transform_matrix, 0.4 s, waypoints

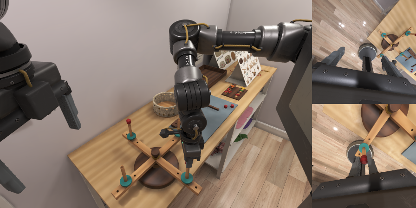R 388 -41 1015, 0 0 -100, 32 -95 0, 21. L 587 236 1352, 0 0 -100, 0 -100 0, 110. Camera 367 357 1552, 25 -78 -58, -96 -28 -5
right matrix: 0.947 0.321 -0.003 0.388 0.321 -0.947 -0.003 -0.041 -0.003 0.002 -1.000 1.015; gripper: 0.021
left matrix: 1.000 0.000 -0.001 0.587 0.000 -1.000 0.000 0.236 -0.001 0.000 -1.000 1.352; gripper: 0.110

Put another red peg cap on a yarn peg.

right matrix: 0.947 0.321 -0.003 0.388 0.321 -0.947 -0.004 -0.040 -0.004 0.002 -1.000 1.015; gripper: 0.034
